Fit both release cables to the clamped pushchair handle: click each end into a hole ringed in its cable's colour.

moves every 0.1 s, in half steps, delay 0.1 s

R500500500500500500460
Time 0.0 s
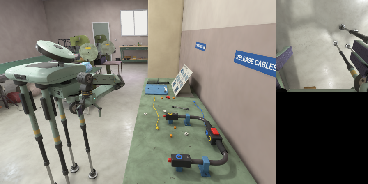C522 R422625464499600498401499512120e459594543

R510496503500500496460
R525492505499502490460
R550486512498506480460
R575480520499508470460e488496532
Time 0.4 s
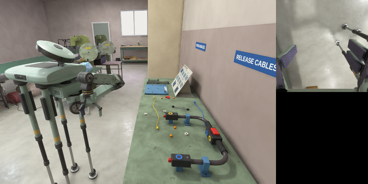C522 R426624465504600497401504513102e459594544

R600478527500508462460e470482554
R616480531499510454460e454474572
R625484534498512450460e452484576
R629486534500512450460e465506566
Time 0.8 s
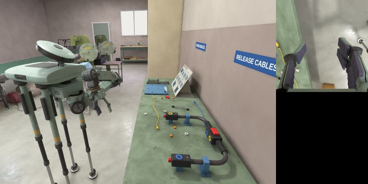C522 R448620471532595495407532520065e453592554

R629490534502510449500
R629494534502510449500
R625494534502510449500
R618496533504508451500
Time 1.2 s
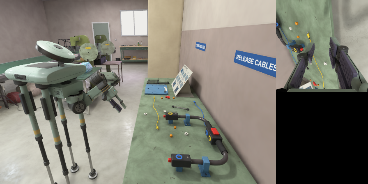C522 R475618478562578492426562527030e447596567

R600498527503506459500
R577498521502506468500
R548498513502504480500
R521500504501502490500
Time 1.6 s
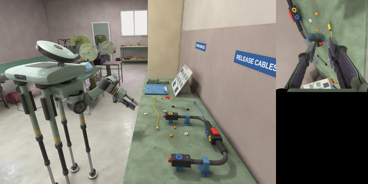C522 R494617484580559491446578532030e443603576

hold
hold
hold
B503501502
B511502508
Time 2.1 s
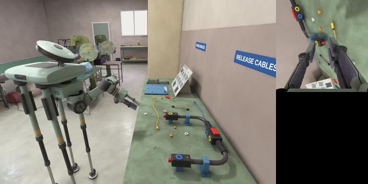C522 R495617484581557491448579532030e443604577

B522504516
B533506524
B543509531
B551511537
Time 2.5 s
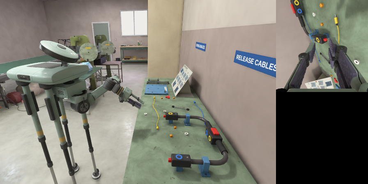C522 R505617489582557494447579530030e449604580

B557513542
B563514546
B565514548
B567515550
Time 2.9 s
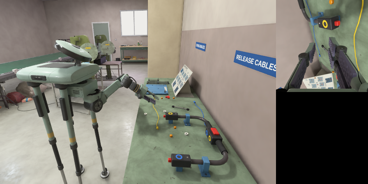C522 R534617506582558504443579523030e467604590

B566515549
B564515547
B560514544
B553511539
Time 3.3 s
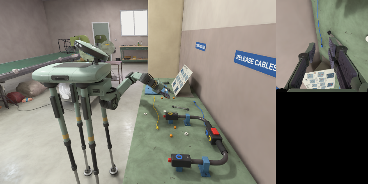C522 R565617532580557516441579515030e487604605

B547510535
B538508528
B528506520
B516503512
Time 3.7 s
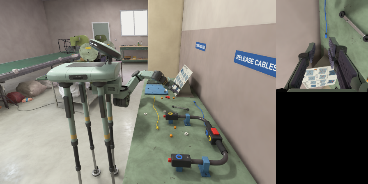C522 R586618553578558524439579508030e500604618

hold
hold
hold
hold
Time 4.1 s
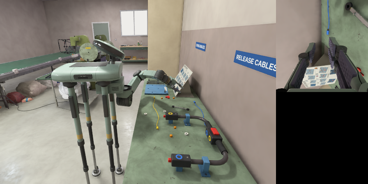C522 R589617558578557526439579507030e503604620

hold
hold
R502500502
R511504507498500504500
R524510513497502510500
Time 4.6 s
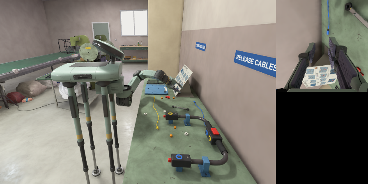C522 R589617557578557526439579507030e503604620

R541520525494504519500
R558532536491506525500
R574544546488508534500
R582552551486510536500
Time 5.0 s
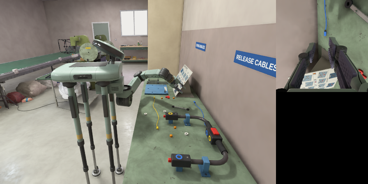C522 R598621563570568521430571505030e505607620

R585556553484510538500
R585560553484508538500e565532472
R578556547486508534500
R571554544486508532500
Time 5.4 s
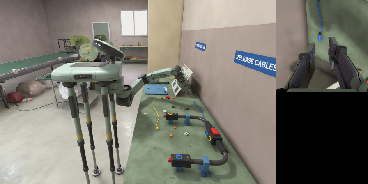C522 R616633574549587508413549504030e516612616

R558540536489508525500
R541528523492506517500
R519514512497502506500
hold
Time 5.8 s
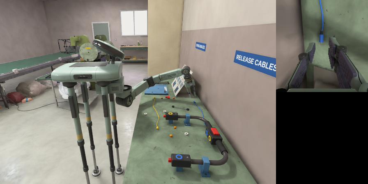C522 R628642581531595498405532505030e528615609

hold
hold
R500498500500500500500
R502500500500500502500
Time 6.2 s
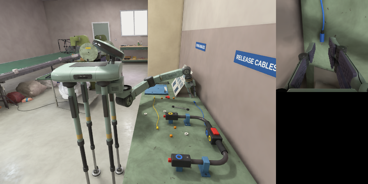C522 R629643582531595498405531505030e528616608

R509506495501500508500
R515514490502502516500
R520524486503502526500
R522534483504502534500
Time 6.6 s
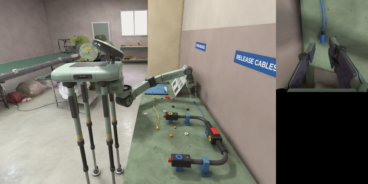C522 R630644581525597498403526506030e532615605

R519542486504502532500
R513548490503502526500
R506546495502500516500
R504538496501500508500
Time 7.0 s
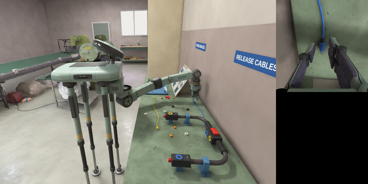C522 R634653578503600499400503508030e545615589

R500524500
hold
hold
R502498500500500498470
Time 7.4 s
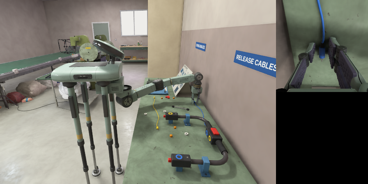C522 R634658578499600500400499508030e547617587

hold
R500500500
hold
hold
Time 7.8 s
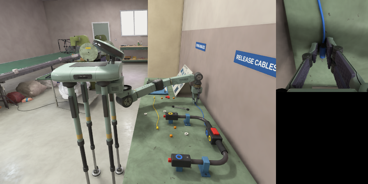C522 R635658578500600500400500508015e547617587

hold
hold
hold
hold
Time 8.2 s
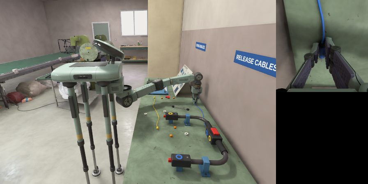C522 R634658578500600500400500508012e547617587

hold
hold
Re498478498
Re492464499
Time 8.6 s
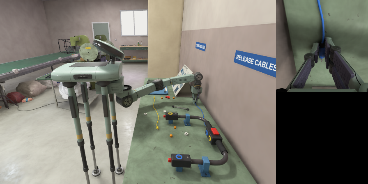C522 R634658578500600500400500508012e547617587

Re494462497
Re495464494
Re495462491
Re497464488
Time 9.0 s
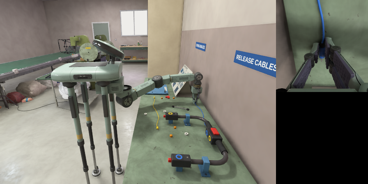C522 R634658578500600500400500508012e545609586

R500498500e495470491
R496486500500500498500e490480503
R488468501500500496500
R473444507501500490500
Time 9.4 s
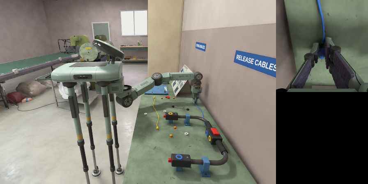C522 R634656578501600500400501508012e544603585

R457420511500502486500e439462561
R442404517502504482500e425480579
R430396522501504478500e413488584
R419392529505506473500e401488582
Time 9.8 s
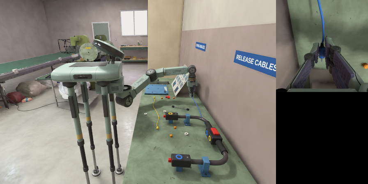C522 R624639581513599501401513510012e532596597

R415396530507508473500e404496571
R411400532507508475500e402498562
R407400533509510475500e395488550
R405404531511510475500e392482539
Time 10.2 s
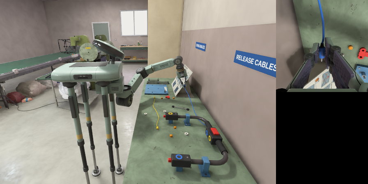C522 R605617587533594505407532516012e510595613

R405406529513510474500
R404408527513510474500e402502527
R400406526513510474500e410512524
R400408524515510476500
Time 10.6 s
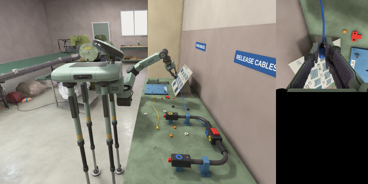C522 R585596593552584511417548527012e487592620

R400410520518512478500
R395408514518512478500
R396410506518512478500
R398414490518512482500
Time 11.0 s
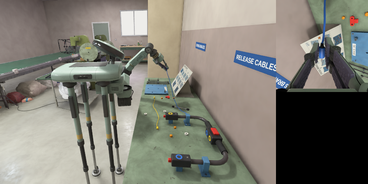C522 R563577596567572516429558540012e469594623

R402420471519512486500
R415434443515514492500e487482489
R434452417510516497500e550486498
R459476392502520504500e611486499
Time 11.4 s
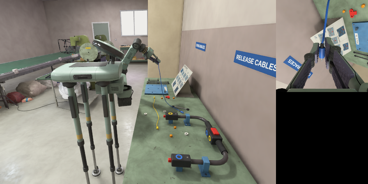C522 R544562587575563518438558553012e459592621

R484500375495520507500e640484490
R505520369491520507500e623480480
R517534367489518507500e600480474
R525544370487518508500e566478474
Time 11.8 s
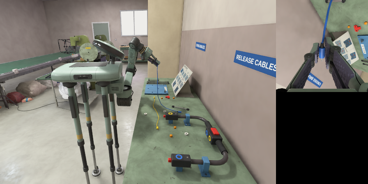C522 R541563561575566506444558560012e482589619

R532550372489520507500e547478474
R534554375491518507500
R534560375493518505500
R534564379496516504500
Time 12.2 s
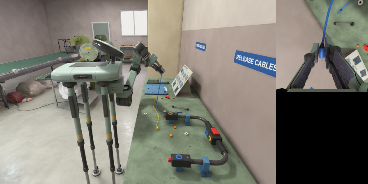C522 R548574535572570493449559562012e494583613

R532566380502516504500
R533570382507516507500e585480438
R531574384511518509500e630506421
R529578386516520512500e644520405
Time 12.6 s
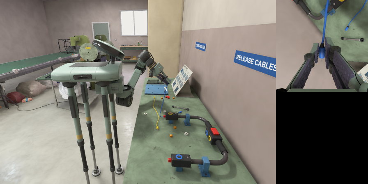C522 R554588510568573488453554570012e507577603

R525582386520524516500e633526392
R524584391522528520500e603522394
R524586395525530525500e596536388
R524588397526534529500e588544387
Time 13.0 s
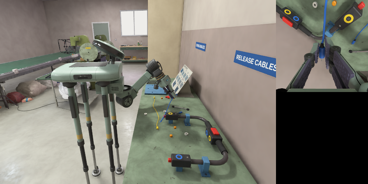C522 R560606487556582490461537585012e533581582

R526594394526538533500e572546389
R533596398524542537500e560550392
R539594405523542540500e552558393
R550592410519542540500e541556399
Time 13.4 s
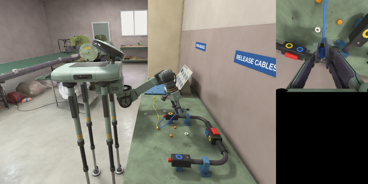C522 R566625465530595495481512597012e549590558

R557584421512536535500e527550406
R565574434507530529500
R563558451504522522500
R555542468502514514500
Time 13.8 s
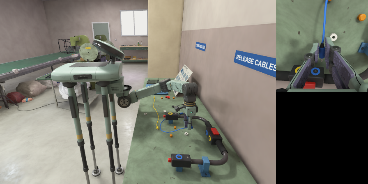C522 R578642450505600500503500600012e556602538

R540526479501508508500
R519512490500504502500
R506504497500502500500
hold
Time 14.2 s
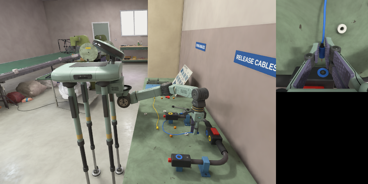C522 R585646447500600500509500600012e557606529

R502500500
hold
R504500500
R518500502
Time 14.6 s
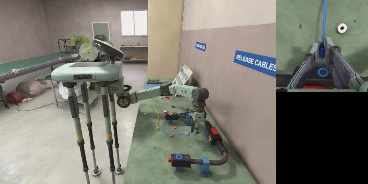C522 R585646447500600500509500600012e557607529

R535498504
R536498502
R528500499
R518500498
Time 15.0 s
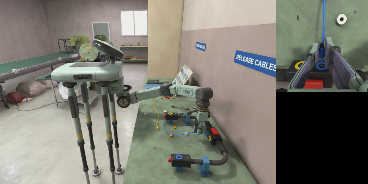C522 R592646447499600500509500600012e556607527

R512500499
R510500499
R510500499
R512500499
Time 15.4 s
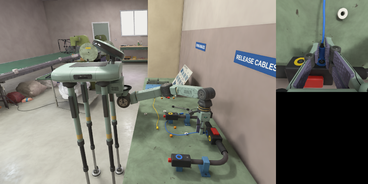C522 R594646447500600500509500600012e556607525

R514500498
R518500498
R520500498500502498500
R522500497
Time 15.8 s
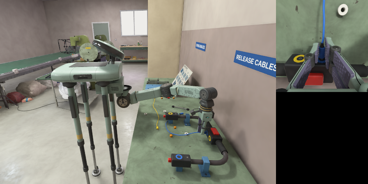C522 R596646446499600501509499600012e556607524

R524500497
R518500498498500496500
hold
hold
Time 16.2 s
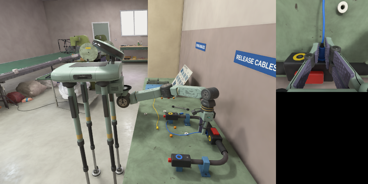C522 R597646446498600501510499600012e555607522

R506500497
R498500500
R498500500
R498500500
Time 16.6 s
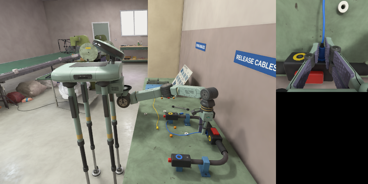C522 R597646446499600500510500600012e556607523

hold
hold
R498500500500500500518
hold
hold
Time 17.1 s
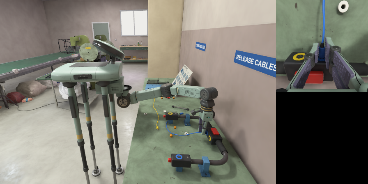C522 R597646446500600500510500600014e556607524

hold
hold
hold
R500492498
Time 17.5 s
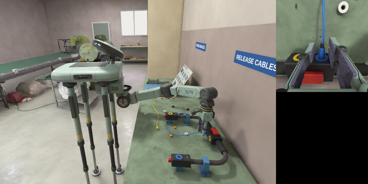C522 R597646446500600500510500600030e556607524

R498482498
R495464507501500494500
R494448519502498486500
R494438539505494469500
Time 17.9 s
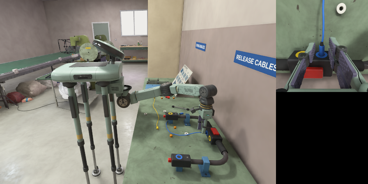C522 R596641447503600500509499600030e555605524

R495440559506492451500
R497450579507492439500
R499462595506490431500e483464617
R500474605506490427500e483486617
